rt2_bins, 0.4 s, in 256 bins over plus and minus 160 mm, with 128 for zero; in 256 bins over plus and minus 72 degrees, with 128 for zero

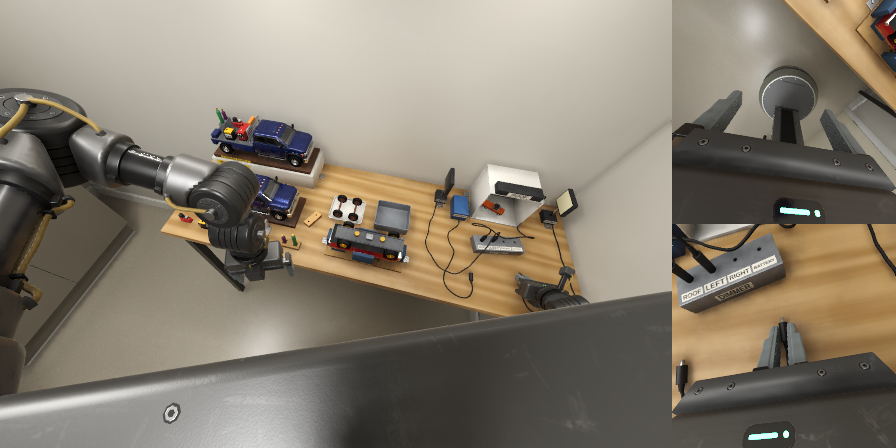R 320 -658 16, 65 -25 -72, -35 -94 0, 11. L 365 127 226, 0 0 -100, 0 -100 0, 110. Base. Camera 119 -10 812, 53 -8 -85, -14 -99 0

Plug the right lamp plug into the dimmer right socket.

0 135 130 153 104 140 155 255 128 128 128 128 128 128 0 128 128 128
